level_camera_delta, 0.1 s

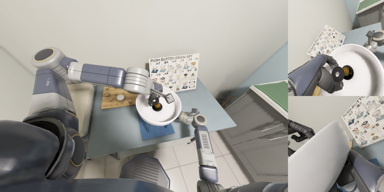R 78 521 286, -97 14 -21, -21 0 98, 15, tips 15 27 124, 15 67 125, 7 46 63, -10 43 56, -22 42 51. L 52 400 290, 0 100 0, -56 -1 -83, 47, tips 15 -15 124, 24 -77 125, 7 -76 125, -10 -41 61, -22 -40 55. Base. Head 13 52. Camera 660, 0 79 62, 100 0 0

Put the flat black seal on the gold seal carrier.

R500500500500500500486t499516496i503485496m500499501r500500500l500500500 L520512495500502499485t501496500i499502500m500502500r500500500l500500500 B500500500
